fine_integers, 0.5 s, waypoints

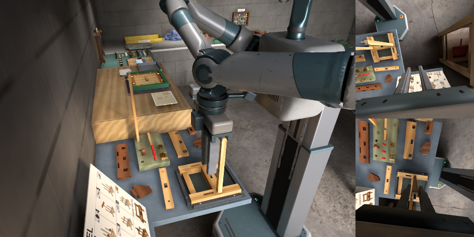R 396 -3 256, 0 0 -100, -100 0 0, 27. L 516 331 341, 0 0 -100, 1 100 0, 27. Base. Camera 704 771 759, -21 -84 -50, -97 26 -3
39553,-340,25631,-22191,22222,50,2674,51571,33124,34095,129,31415,-32,2746,0,0,0

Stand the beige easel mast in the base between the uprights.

40397,-1296,34036,-22192,22217,59,2674,51550,33126,34100,130,31415,-17,2745,-1,-4,2
